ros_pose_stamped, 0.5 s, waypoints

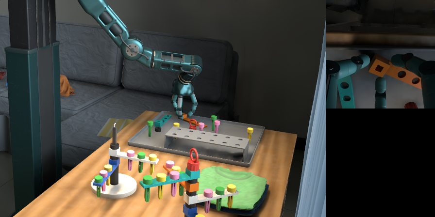R 468 231 29, 7 4 -100, 88 -48 4, 40, tips 0 -29 153, 24 14 153, -24 14 152. Base. Camera 965 -1640 702, -28 90 -32, 95 31 5
pose: {position: {x: 0.4676, y: 0.2309, z: 0.0291}, orientation: {x: 0.859, y: 0.510, z: 0.040, w: 0.001}}
gripper: {position: 0.0399}
thumb: {thumb_x: 0.0000, thumb_y: -0.0287, thumb_z: 0.1526}
index: {index_x: 0.0244, index_y: 0.0141, index_z: 0.1527}
middle: {middle_x: -0.0242, middle_y: 0.0140, middle_z: 0.1524}
base: {forward: 0.0000, left: 0.0000, turn_left: 0.000}

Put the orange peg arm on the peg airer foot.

pose: {position: {x: 0.4683, y: 0.2307, z: 0.0295}, orientation: {x: 0.859, y: 0.510, z: 0.042, w: 0.001}}
gripper: {position: 0.0314}
thumb: {thumb_x: 0.0000, thumb_y: -0.0237, thumb_z: 0.1526}
index: {index_x: 0.0193, index_y: 0.0111, index_z: 0.1527}
middle: {middle_x: -0.0202, middle_y: 0.0120, middle_z: 0.1524}
base: {forward: 0.0001, left: 0.0000, turn_left: 0.000}
